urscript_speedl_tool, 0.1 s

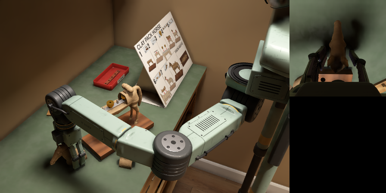R -230 767 670, 1 100 0, -69 0 72, 67. Base. Camera 792, 1 60 80, 100 -2 0

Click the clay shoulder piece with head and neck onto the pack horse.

speedl(in_tool([-0.006, -0.001, 0.006, 0.00, 0.00, 0.00]), a=5)
rq_move(112)
set_base([0.000, 0.000, 0.00])
